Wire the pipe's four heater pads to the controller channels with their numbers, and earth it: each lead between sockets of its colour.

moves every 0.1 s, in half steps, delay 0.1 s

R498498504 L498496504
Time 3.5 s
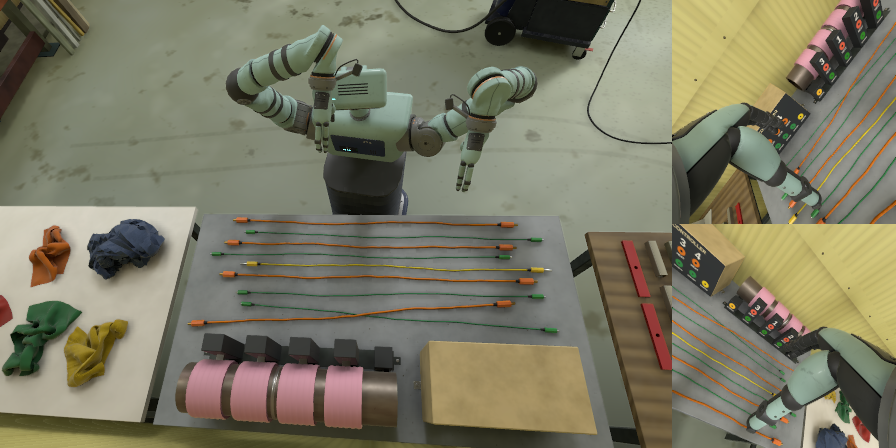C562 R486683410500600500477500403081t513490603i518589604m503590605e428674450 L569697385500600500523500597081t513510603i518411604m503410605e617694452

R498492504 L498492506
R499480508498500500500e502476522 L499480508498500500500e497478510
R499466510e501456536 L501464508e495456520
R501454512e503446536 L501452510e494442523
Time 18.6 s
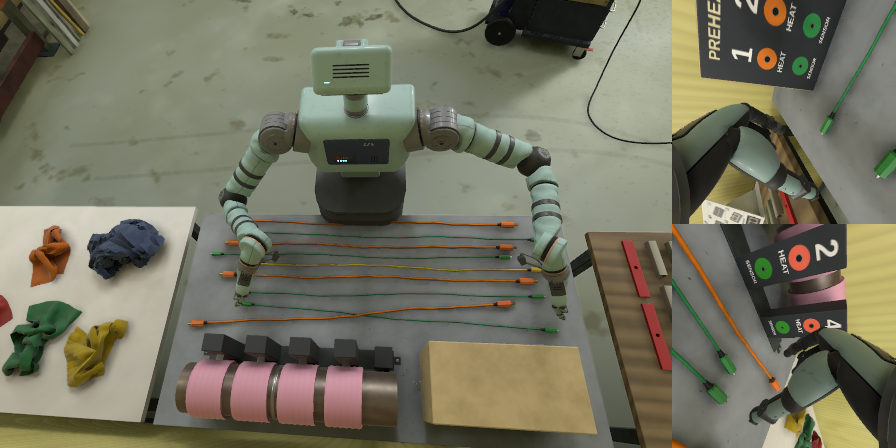C562 R406774335450586506487500401048t513498605i513580605m505537563e395762414 L642773317550587495509500600047t513502605i513422606m505464563e633736414

R497546488t500512500i500488500 L495544450t500488500i500510500
R498544494t500511500i500489500m500500499 L495548462t500489500i500510500m500500499
R498538498500500498500t500501500i500499500 L496548476t499500500i500501500
R500528500t500502500i500499500 L497538490t500498500i500502500
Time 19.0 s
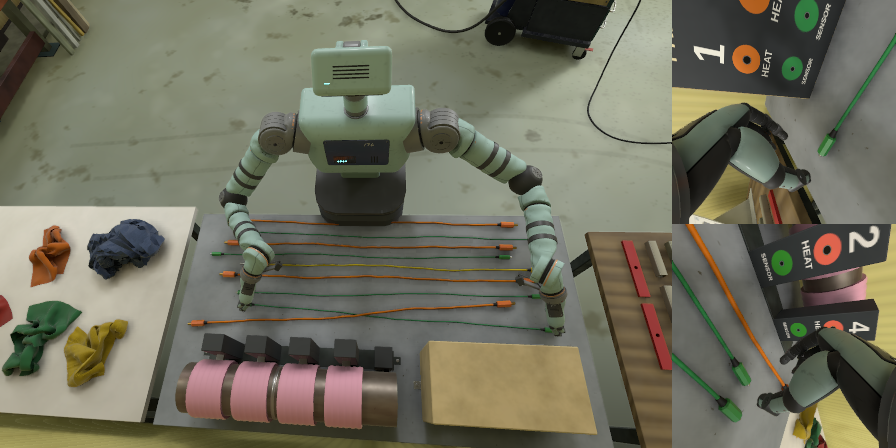C562 R405785332450586507487500401028t513511605i513566605m505537563e395763415 L641783306550587496509499600028t513489605i513433606m505464563e626743404

R500514502t501517497i501482496m500500499 L498518498t501485497i501517496m500500499
Rt500499500i500499500m500500501 Lt500501500i499501500m500500501
Rt500499500m500500501 Lt500501500i500498500m500500501
Lm500500501
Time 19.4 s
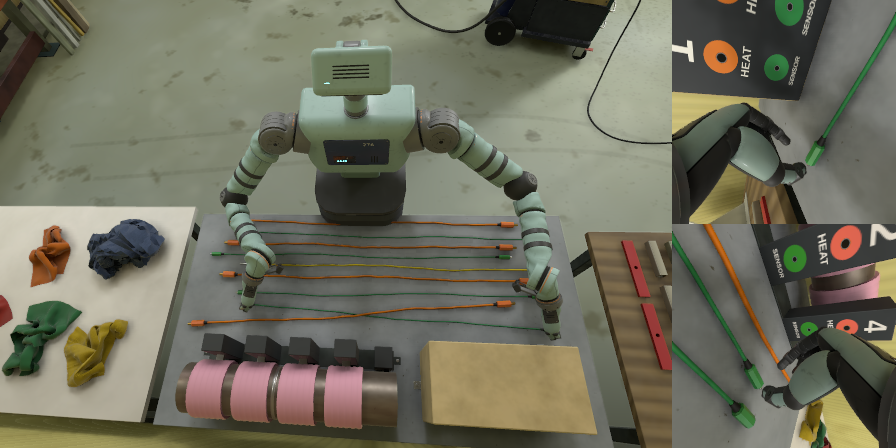C562 R405789332451587507487501401013t513520604i514555604m505537562e395763416 L641789304550587495510500600015t513481604i513444604m505464562e624746402

Lt500502500
Li500499500
R500494502
hold
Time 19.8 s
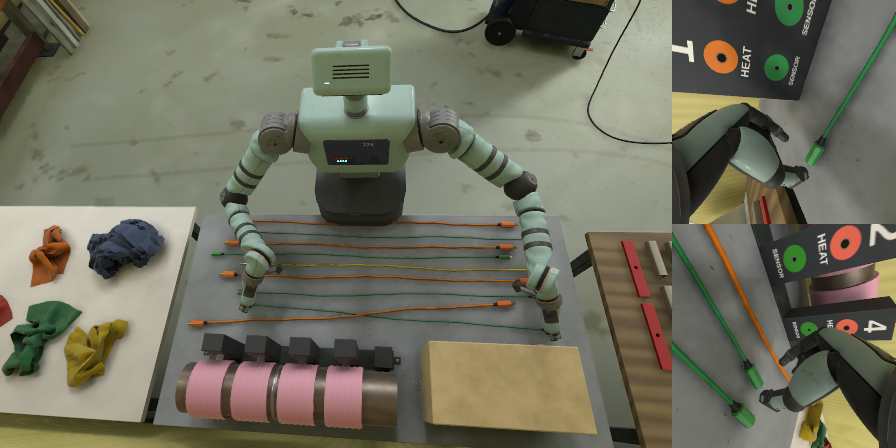C562 R405789332451587507487501401024t513514604i513565605m505537563e395763416 L641789304550587495510500600025t513487604i513435605m505464563e624746402

R498496502
hold
hold
R500512502498500500500t500502500i500499500 L500510504500502500500t500498500i500501500
R500528504t500505500i500496500 L500526506500504500500t500495500i500504500
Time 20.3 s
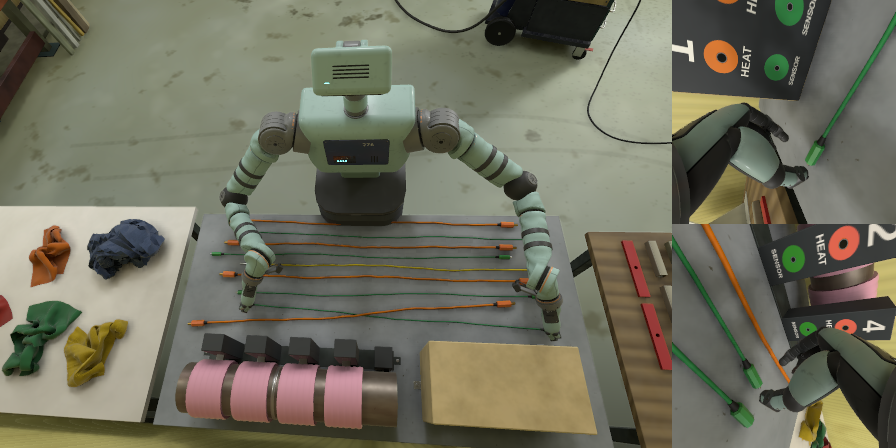C562 R405789332451587506487500401024t513514604i513565605m505537563e395763416 L641789304550587495510500600025t513487604i513435605m505464563e624746402

R498530504500498500500 L498528504
R498526502500498500500t500505500i500496500 L498524502498502500500t500495500i500504500
R498522502t500504500i500496500 L498518502t500496500i500504500
R500516502t500504500i500496500 L498512502t500496500i500504500
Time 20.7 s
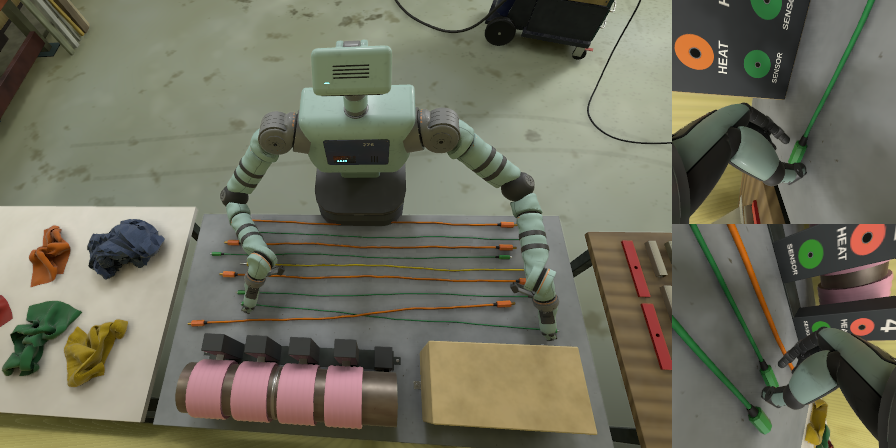C562 R405796332450587506488500401017t513519604i513561605m505537563e395764418 L641796304549587494512500599018t513482604i513439605m505464563e623748403

R500506502t499504500i499496500 L500506502i500504500
R500500502t499504500i499496500 Lt500496500i500504500
Rt500504500i499495500 Li499504500
Rt500504500i500495500 Lt501496500i500505500
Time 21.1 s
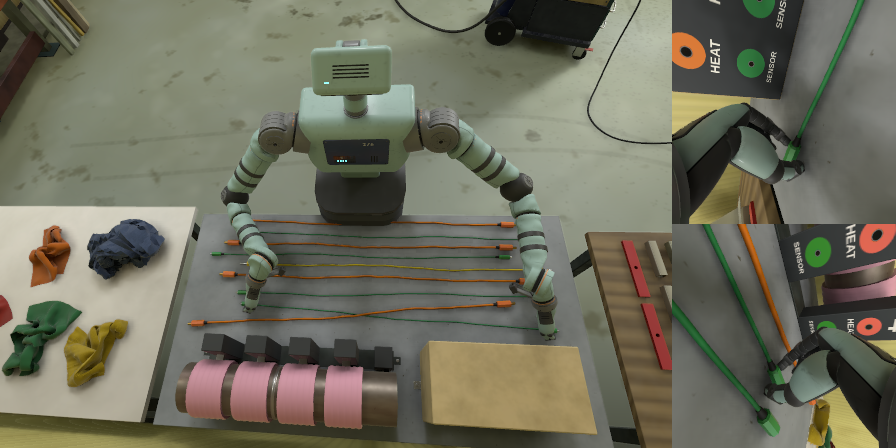C562 R405797332450587506488500401011t512523604i513557605m505537563e395764418 L641797304550587494512501599012t512478604i513443605m505464563e622749403

Rt501504500i501494500 Lt500496500i500505500
Rt501505500i501494500 Lt501496500i501505500
Rt501505500i501494500 Lt501496500i501506500
Rt500505500i501493500 Lt501496500i501506500
